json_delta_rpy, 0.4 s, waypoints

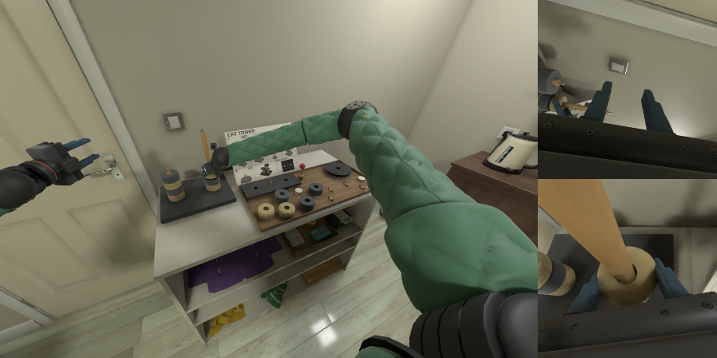R 965 -52 982, 70 26 -67, 35 -94 0, 68. L 840 297 1220, 90 -43 0, 0 0 100, 44. Base. Head -22 34. Camera 147 -31 1466, 76 -31 -57, -38 -93 1

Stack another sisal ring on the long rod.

{"right": {"position": {"x": -0.4, "y": -0.5, "z": -5.5}, "rotation": {"roll": 0.0, "pitch": -0.1, "yaw": -0.1}, "grip": 0.53}, "left": {"position": {"x": -0.3, "y": -0.1, "z": 0.5}}, "head": {"pan": 0.1, "tilt": 0.0}}
